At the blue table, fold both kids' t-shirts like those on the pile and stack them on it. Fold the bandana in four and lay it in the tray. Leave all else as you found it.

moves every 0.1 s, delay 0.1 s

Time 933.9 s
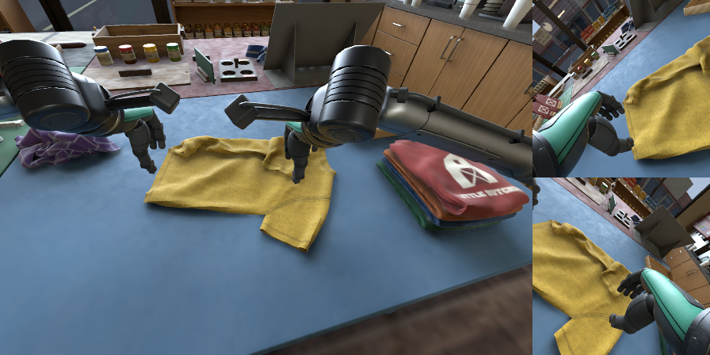C545 R514569327500600507493493599045t515517624i521576625m504577625r487577621l472579609e598545285 L447569334499599511512511401049t515485625i521421626m504421626r487421622l472419609e383529251 E494530

L500499500
hold
hold
hold
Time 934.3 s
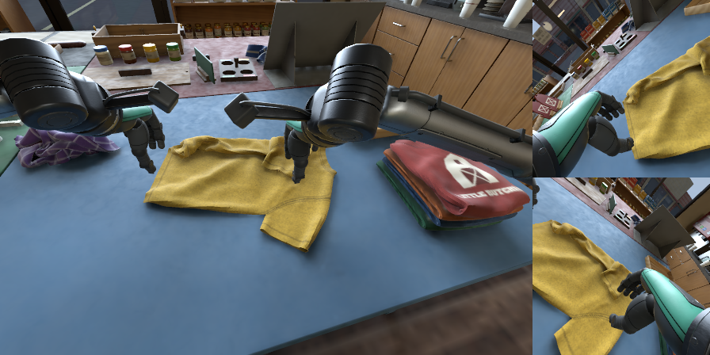C545 R514569327500600507493493600045t515517624i521576625m504577625r487577621l472579609e598545285 L447569334499599510512511401049t515485625i521421626m504421626r487421622l472419609e383529251 E494530

L501499500
hold
hold
hold
L500500504500504500500
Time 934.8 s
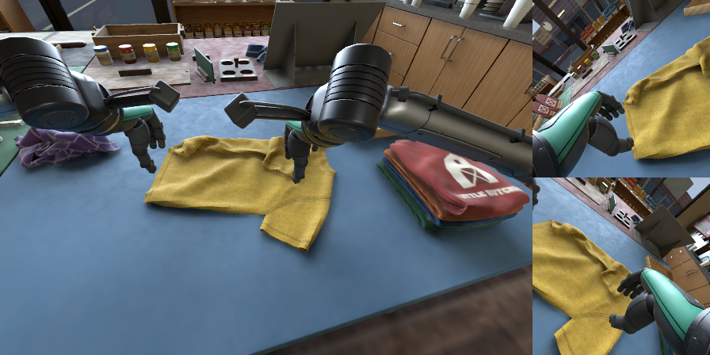C545 R514569327500600507493493600045t515517624i521576625m504577625r487577621l472579609e598545285 L447569334499599510512510401049t515485625i521421626m504421626r487421622l472419609e383528251 E494530

L500501509500508500500
L500502512500511500500
L501503514500513500500
L501504516500515500500
